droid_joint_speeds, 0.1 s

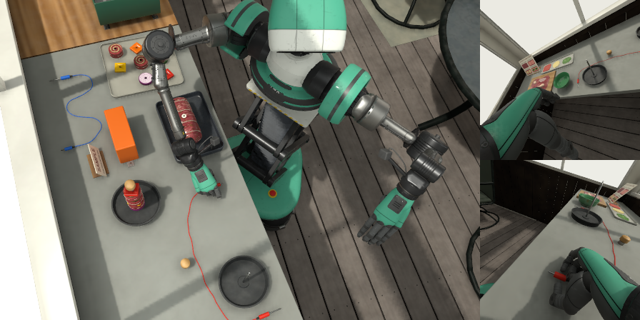R joints 102 33 -124 98 -49 24 160, 436 10 -5, -31 20 -93, 52 85 1, 12, tips 18 28 105, 18 67 107, 6 44 74, -10 40 66, -22 39 60. L joints -34 77 85 111 90 -98 9, 356 478 335, 0 0 -100, -100 0 0, 96, tips 15 12 123, 21 -106 124, 4 -106 125, -13 -107 122, -28 -104 102. Torso joints 265. Base. Camera 926 303 1422, -40 -18 -90, -60 80 10

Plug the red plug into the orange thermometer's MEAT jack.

[-0.01, 0.00, 0.01, -0.01, 0.00, 0.01, -0.01, 0.93, 0.000, 0.000, 0.000, 0.000, 0.000, 0.000, 0.000, 0.000, 0.000, 0.000, 0.000, 0.000, 0.000, 0.000, 0.000, 0.00, 0.01, 0.00, 0.00, 0.00, 0.00, 0.00, 0.00, 0.000, 0.000, 0.000, 0.000, 0.000, 0.000, 0.000, 0.000, 0.000, 0.000, 0.000, 0.000, 0.000, 0.000, 0.000, 0.000, 0.000, 0.000, 0.00]
